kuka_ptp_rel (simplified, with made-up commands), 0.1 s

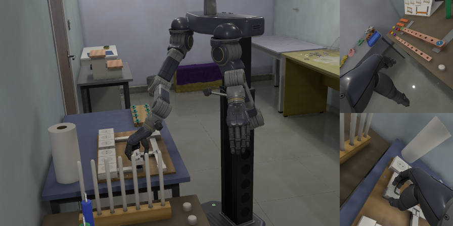R joints -37 54 -47 41 -1 -81 86, 504 183 69, 0 -1 -100, 96 -28 0, 32, tips 14 22 125, 24 69 125, 6 69 125, -10 42 58, -21 41 53. L joints 105 27 -49 120 16 -99 16, 268 540 215, 0 0 -100, -50 -87 0, 96, tips 15 12 123, 21 -106 124, 4 -106 125, -13 -107 122, -28 -104 102. Torso joints 653. Base. Camera 976 1588 772, -39 -86 -33, -90 43 -6

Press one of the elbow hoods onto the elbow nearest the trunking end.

R: PTP_REL {A1 -0.14, A2 0.05, A3 0.02, A4 -0.26, A5 0.00, A6 0.13, A7 0.07}
R: GRIP(17.1)
L: PTP_REL {A1 0.02, A2 0.02, A3 0.03, A4 -0.08, A5 0.05, A6 0.05, A7 -0.04}
